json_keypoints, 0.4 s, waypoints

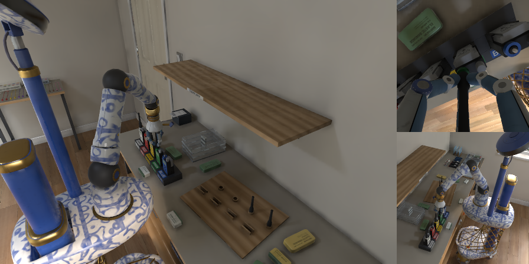R 387 303 170, 1 0 -100, -87 -49 -1, 13, tips 0 -13 146, 13 7 146, -13 7 146. Base. Camera -4 -787 915, 44 73 -51, 85 -53 -2
{"arm": {"points": [385.3, 302.7, 290.0, 400.8, 311.1, 170.2, 372.4, 295.0, 169.9], "thumb": [0.0, -13.3, 146.2], "index": [13.3, 7.2, 146.1], "middle": [-12.5, 7.3, 146.4]}, "base": [0.0, 0.0, 0.000]}

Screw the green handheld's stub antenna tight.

{"arm": {"points": [385.4, 303.8, 289.7, 395.7, 298.7, 169.8, 377.1, 307.4, 169.6], "thumb": [0.0, -1.0, 140.1], "index": [-3.6, -0.8, 137.3], "middle": [3.8, -2.0, 136.3]}, "base": [-0.1, -0.1, 0.000]}
